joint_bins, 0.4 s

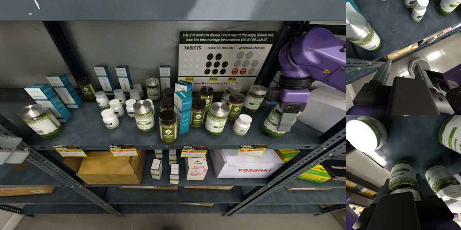R joints 154 56 51 98 6 -160 40, 421 -367 1289, -12 -23 -97, 88 -48 0, 66. L joints 115 109 119 124 -8 -132 42, 302 396 1300, 43 -31 -85, -57 -82 1, 65. Torso joints 826. Base. Head 0 40. Camera 135 0 1552, 77 0 -64, 0 -100 0

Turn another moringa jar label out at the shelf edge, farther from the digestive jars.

134 141 130 141 101 132 53 158 128 128 128 128 128 128 128 175 128 128 128 128 128 128
